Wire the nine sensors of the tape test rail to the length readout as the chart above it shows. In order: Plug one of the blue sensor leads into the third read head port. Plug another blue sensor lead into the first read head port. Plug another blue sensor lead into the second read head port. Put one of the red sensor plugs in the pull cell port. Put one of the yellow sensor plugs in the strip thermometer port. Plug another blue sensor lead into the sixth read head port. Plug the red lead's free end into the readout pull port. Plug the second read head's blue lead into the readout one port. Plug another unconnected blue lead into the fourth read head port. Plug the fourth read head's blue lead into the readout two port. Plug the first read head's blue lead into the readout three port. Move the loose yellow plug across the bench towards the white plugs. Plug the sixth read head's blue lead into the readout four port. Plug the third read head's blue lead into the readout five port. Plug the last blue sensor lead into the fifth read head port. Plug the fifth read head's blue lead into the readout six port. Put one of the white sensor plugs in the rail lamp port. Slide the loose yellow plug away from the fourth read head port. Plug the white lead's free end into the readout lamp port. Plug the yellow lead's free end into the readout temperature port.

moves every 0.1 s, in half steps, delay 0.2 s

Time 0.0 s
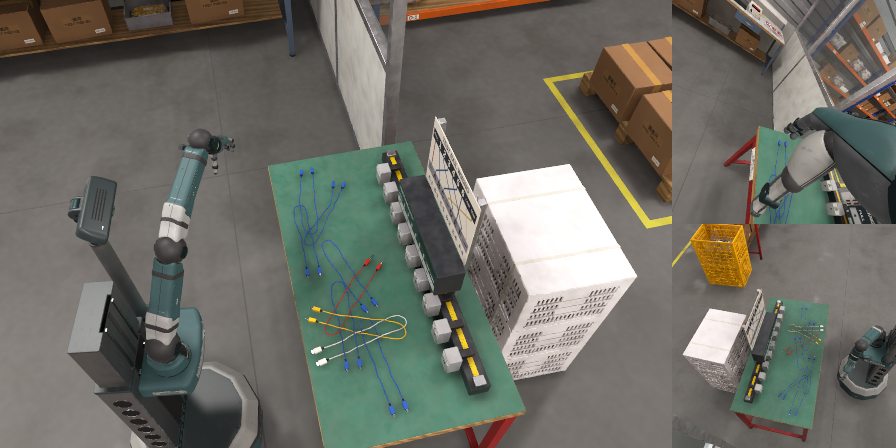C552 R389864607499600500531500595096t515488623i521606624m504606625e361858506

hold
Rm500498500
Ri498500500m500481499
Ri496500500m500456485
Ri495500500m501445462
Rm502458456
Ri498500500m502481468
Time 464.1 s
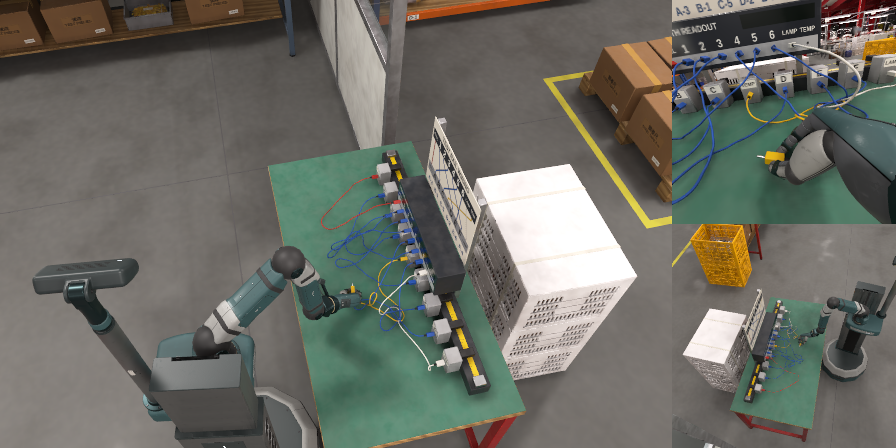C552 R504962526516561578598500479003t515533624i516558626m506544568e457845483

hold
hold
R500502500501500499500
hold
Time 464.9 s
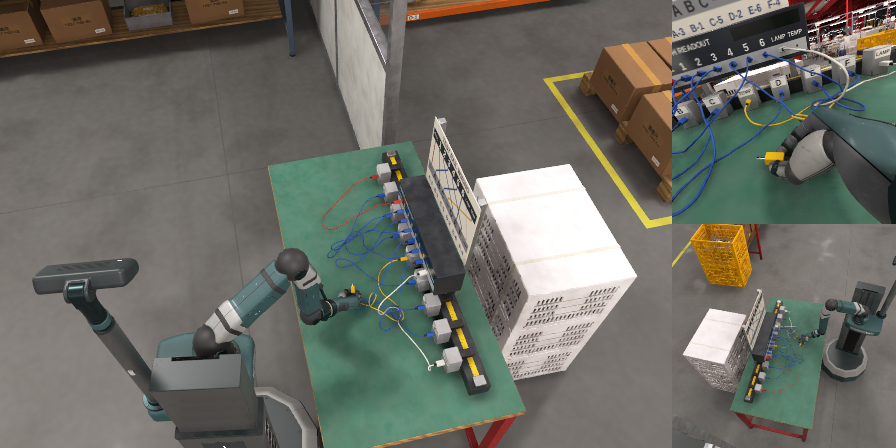C552 R504961525519556581597500477003t515533624i516558626m506544568e458846482

R481458405500516500500t502521492i504479491m500500497
R484448402503520503500t503522492i504478491
R489430413506520506500t503524490i504475488m500500497
R501408443508518509500t504528488i506472486
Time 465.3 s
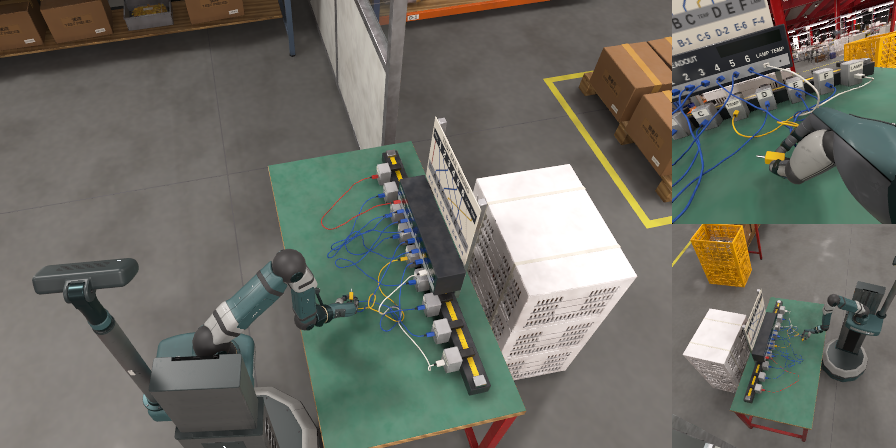C552 R502952510526556579595501468001t515534624i516557625m506544566e456836473

R515390472510514513500t504531486i506469484m500501498
R526382492512514516500t504532485i506468483
R533386499515516522500t504529487i506471485m500501499
R549406505523524530500t504532485i506468483
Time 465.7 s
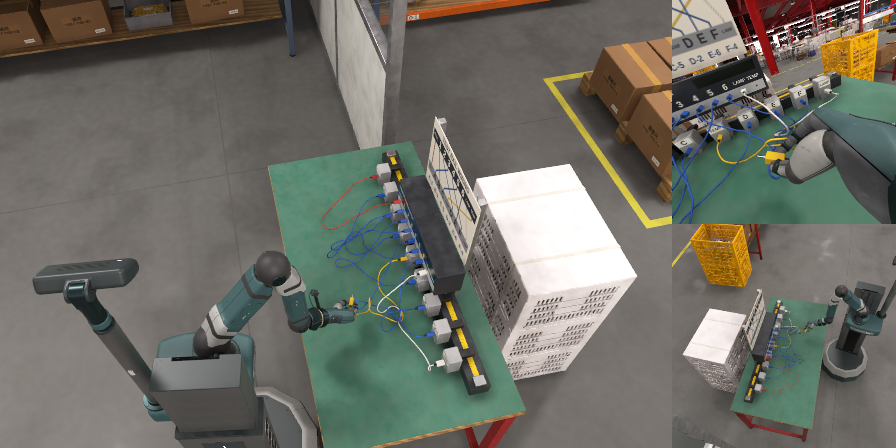C552 R504929500532553579589512456001t515535624i516557625m506545563e439816460

R563430508529532539500
R572460509533538543500t505532485
R572480509533540543500
R571494507529542542500
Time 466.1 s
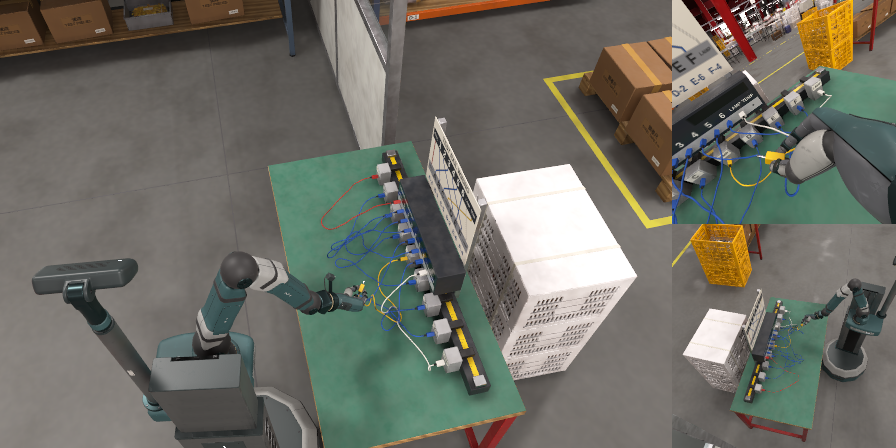C552 R514914502535547581574539446001t514535624i516557626m506546563e427809454

R572500509529544542500
R572506509526546542500
R571512510525548540500
R571526510523548539500
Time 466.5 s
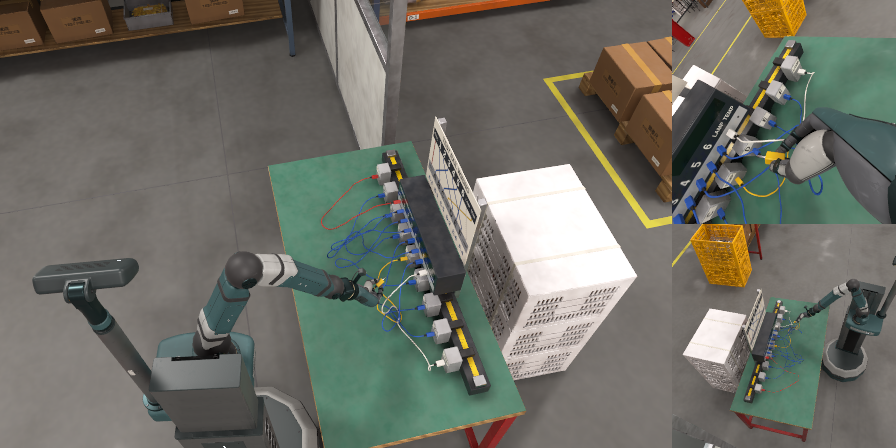C552 R529913505546542578539570440001t514535624i516557626m506546563e434813457

R572542511519548534500
R579552513512538527500
R579552513508526517500
R565538510504514507500
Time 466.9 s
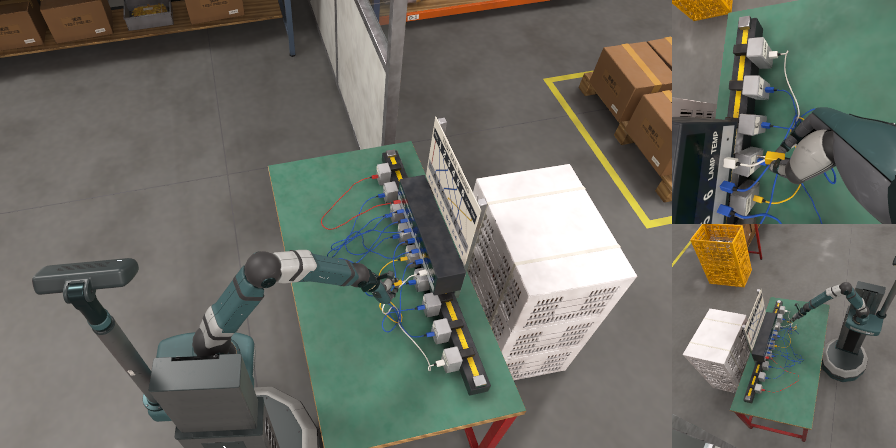C552 R545919507559546566497584445001t514535624i516557626m506546563e448823463

R545520507501506501500
R528508503
R518504502t504527489i505473487m500500499
Rt502519493i503480492
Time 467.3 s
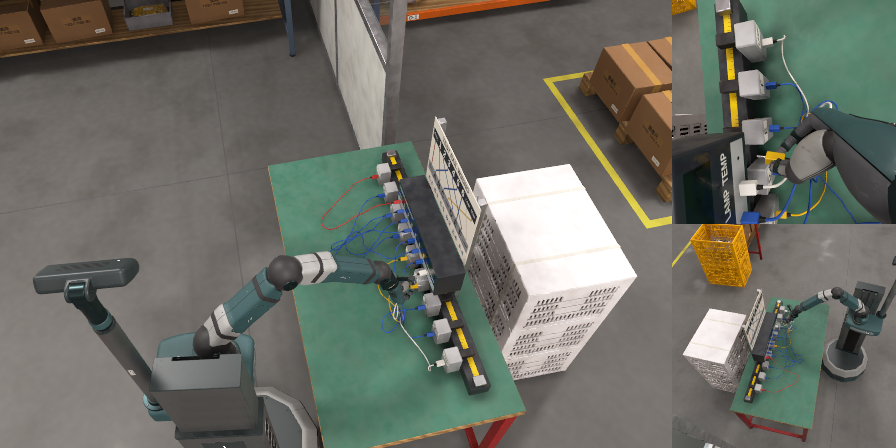C552 R558927510563548562487584448001t514535624i516557626m506546563e456832466

R503502500t502516495i502483494
Ri503483494
hold
hold
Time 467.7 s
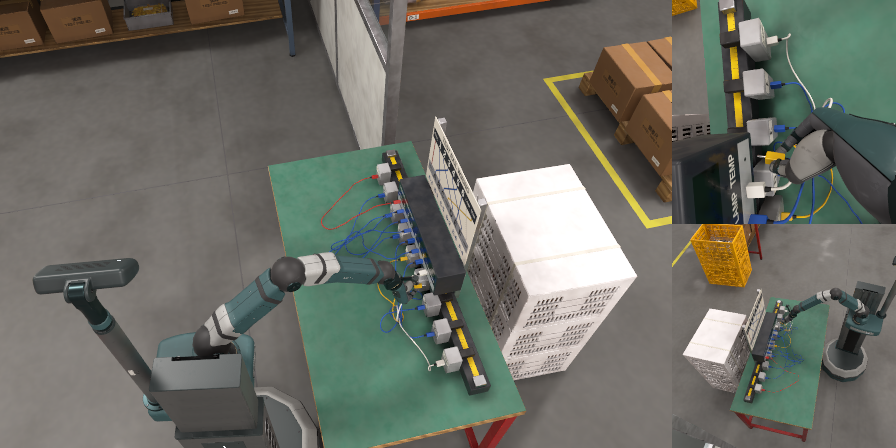C552 R559927510563548562487584448002t514534624i516557626m506546562e457833466

hold
hold
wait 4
R503498500497496503500
R507498499493490504500
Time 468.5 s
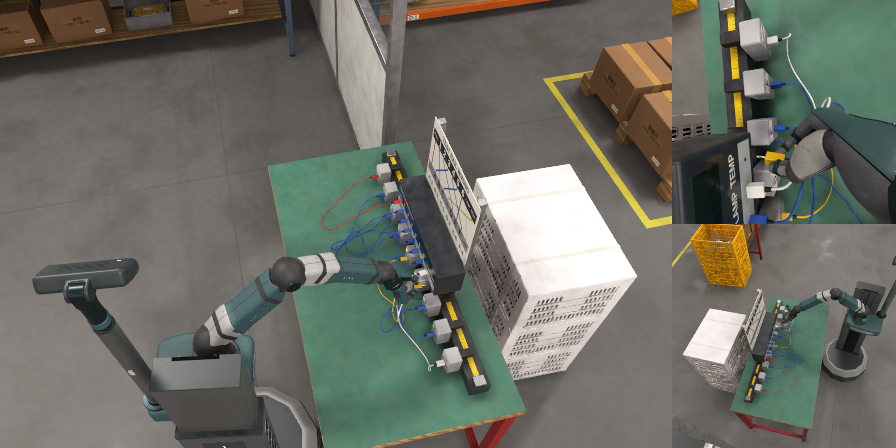C552 R559927510563548562488584448003t514534624i516557626m506545562e457833466

R511496500489484505500
R513496502487482507500
R511498500489482508500
R508498500490484507500
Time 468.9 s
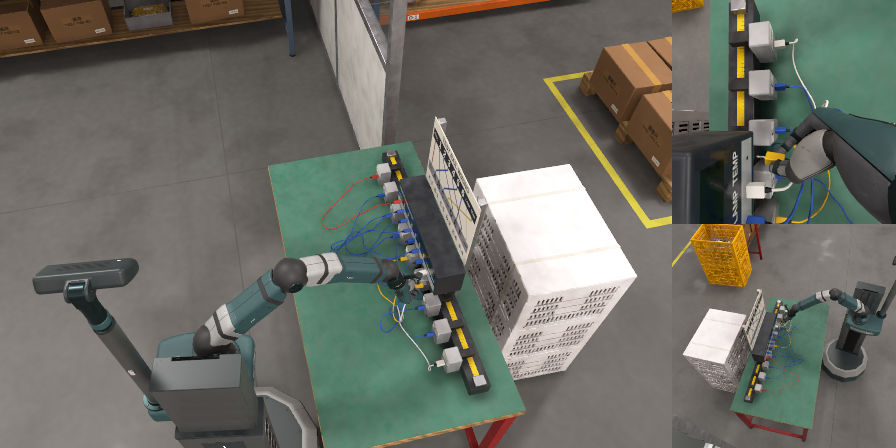C552 R561927510553555564490579440003t514534624i516557626m506545562e459836466

R507498502493488504500
R506498500497494503500
R503500500499496501500
R501500501499498501500
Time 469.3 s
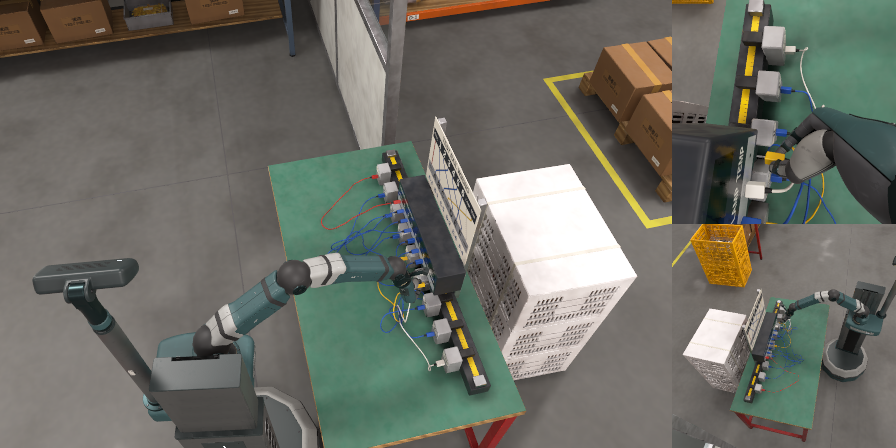C552 R562927510547560565492576436003t514534624i516557626m506545562e461839466

R500500500
hold
hold
hold
hold
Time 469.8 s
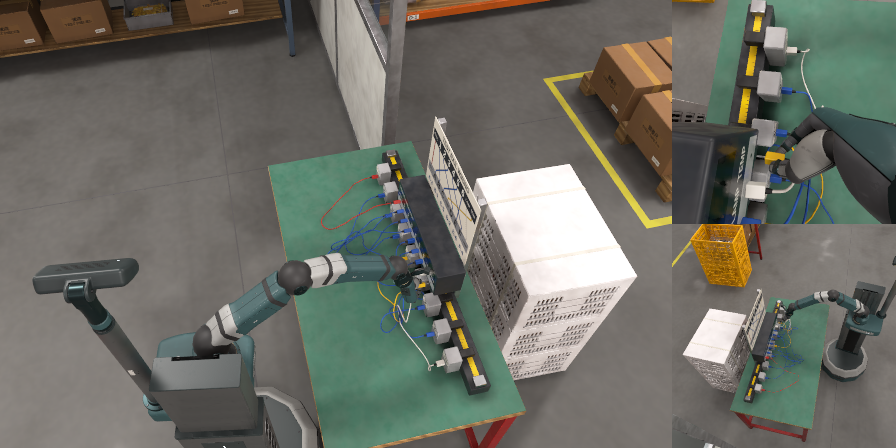C552 R562927510546561565492576435003t514534624i516557626m506545562e462839466

hold
R503500500500498500500
R507500502
R511500503
R513500502
R511498503
R508498503
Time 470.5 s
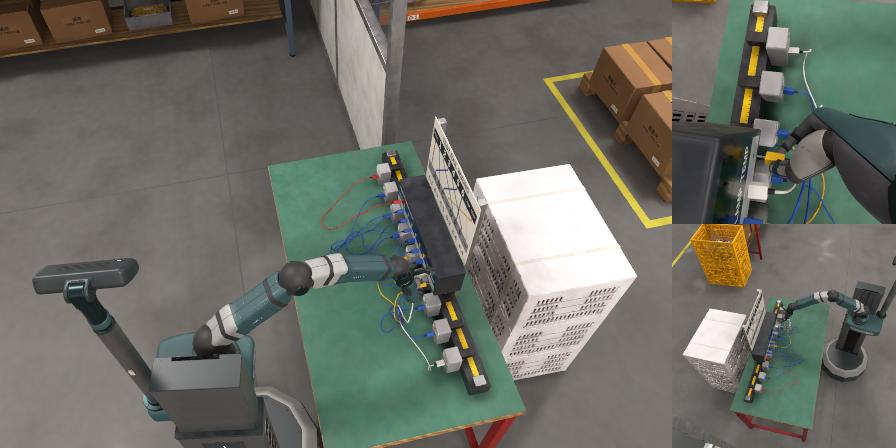C552 R564927511545561565493575435003t514534624i516557626m506545562e463841467

R506500503
hold
R503498500t503520493i504479491m500500501
Rt503523491i504476489
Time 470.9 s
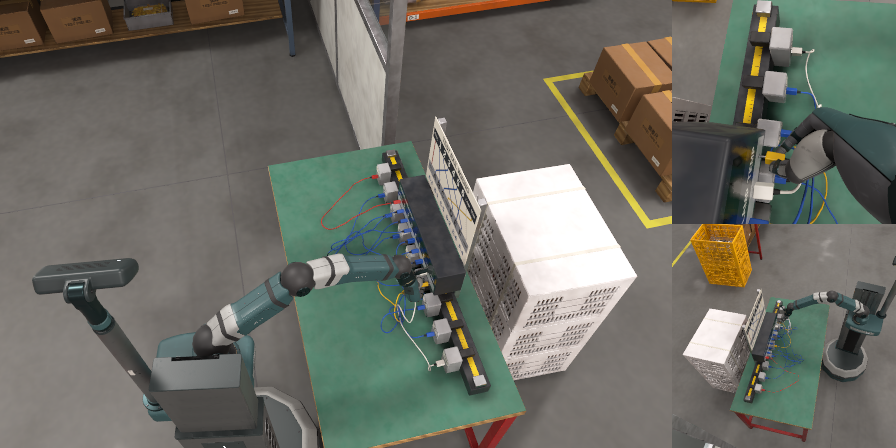C552 R565927511545561565493575435002t514534624i516557626m506545562e464842467

Rt504526489i505473487
Rt504530487i505471485
Rt505532486i505468483
Rt505535483i506465480
